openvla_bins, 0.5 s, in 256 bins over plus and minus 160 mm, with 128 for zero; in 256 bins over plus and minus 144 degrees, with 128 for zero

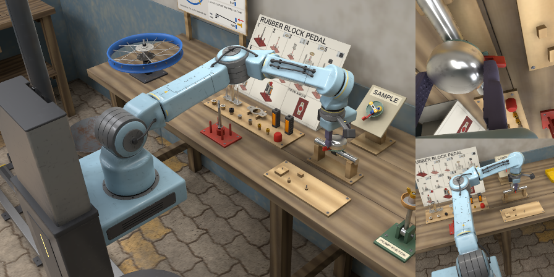R 354 9 1445, 7 82 57, -85 34 -39, 56. Camera 1768, -7 -82 -57

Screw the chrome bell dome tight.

127 127 129 128 130 130 255
